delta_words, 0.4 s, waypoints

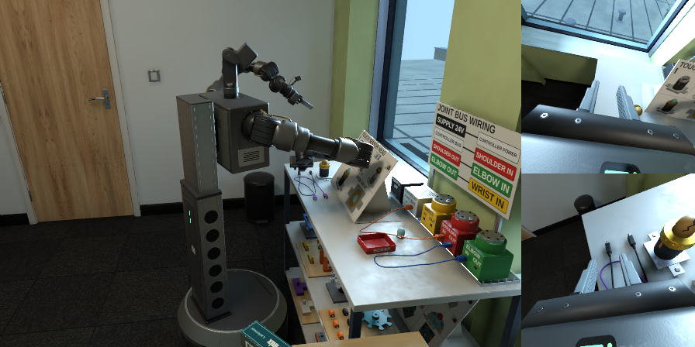R 183 735 1869, 2 62 79, 100 0 -3, 40. L 248 471 2077, 81 58 5, 6 0 -100, 33. Base. Camera 1601, -1 38 93, 100 2 0

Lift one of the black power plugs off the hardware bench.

R right 1 down 49 away 61 ccw 2 L right 0 B500500500
